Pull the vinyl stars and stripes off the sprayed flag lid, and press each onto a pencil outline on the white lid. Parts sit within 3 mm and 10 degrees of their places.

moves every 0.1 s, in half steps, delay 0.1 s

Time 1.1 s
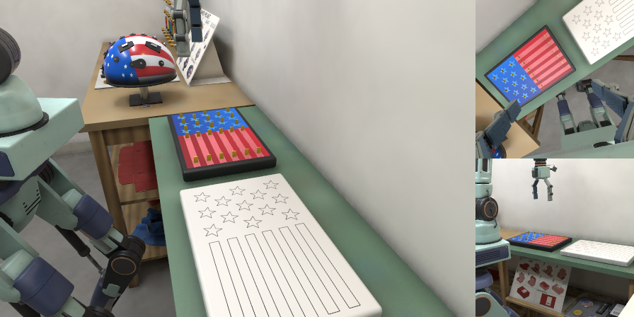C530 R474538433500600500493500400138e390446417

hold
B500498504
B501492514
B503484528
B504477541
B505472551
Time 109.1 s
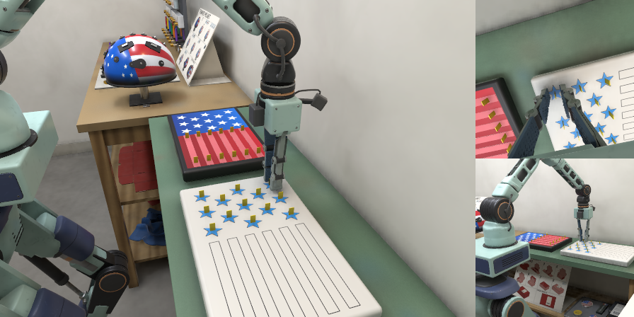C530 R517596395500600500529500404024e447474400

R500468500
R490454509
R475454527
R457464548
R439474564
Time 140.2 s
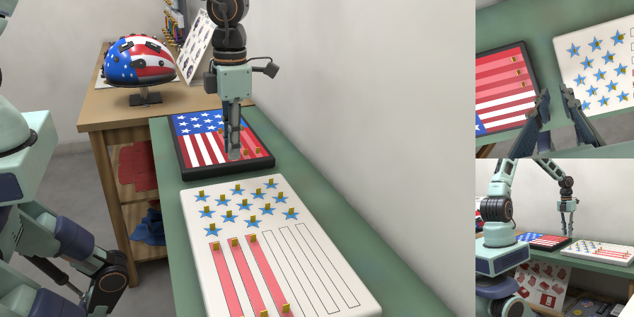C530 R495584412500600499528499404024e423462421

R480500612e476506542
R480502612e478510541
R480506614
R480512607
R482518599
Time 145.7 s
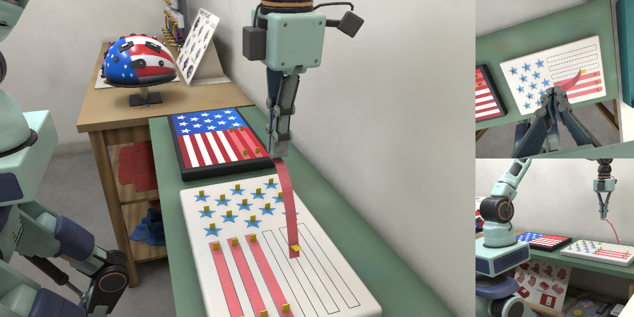C530 R515556350499600500529501404000e443470392

R527512401
R519526424
R510538453
R498548501
R488554540
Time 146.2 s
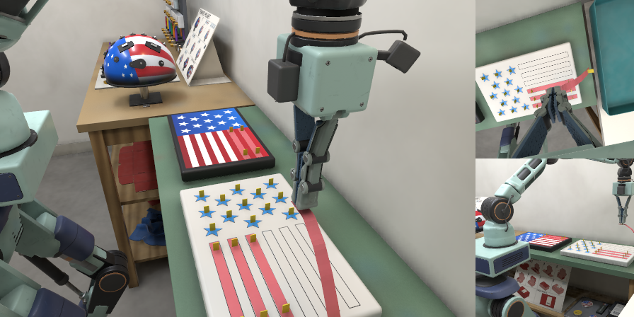C530 R520564331500600501529501404000e450478382

R482562567
R476570575e492490553
R477574571
R481572559
R486562542
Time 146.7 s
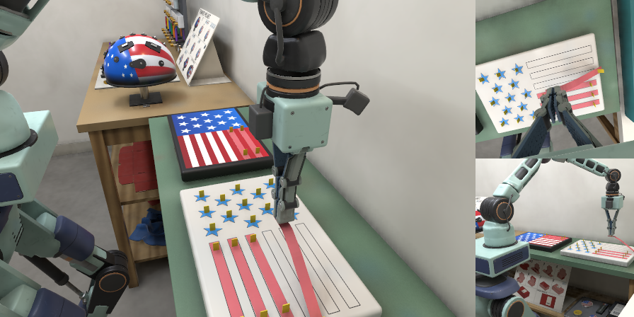C530 R515581347500600500529500404000e449476394

R492546526
R496526514
hold
hold
hold
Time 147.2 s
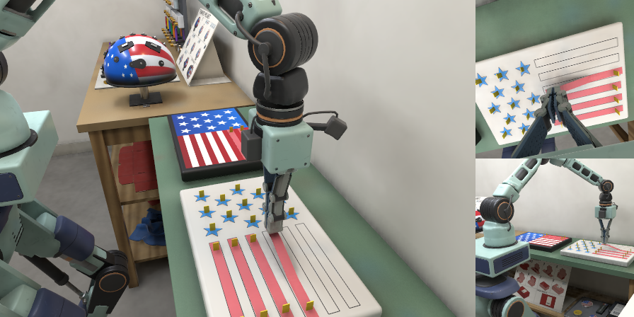C530 R513590352500600500529500404000e450477395

R499514504
R497526511
R496526512
R496520508
R499514503
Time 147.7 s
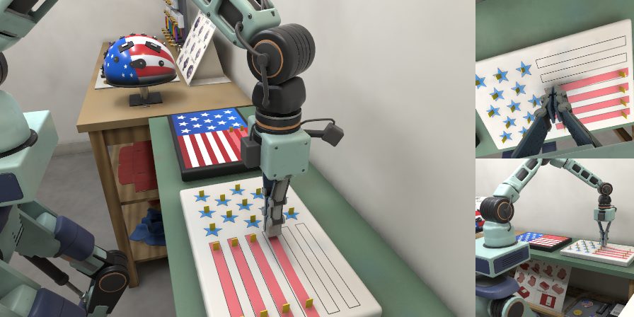C530 R513594354500600500529500404000e451478396

R500512500
hold
hold
R500508500500502500518
hold
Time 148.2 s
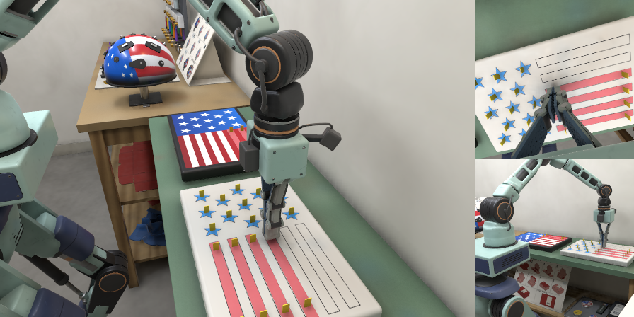C530 R513596354500600500528500404005e451479396

hold
hold
hold
hold
R501488502
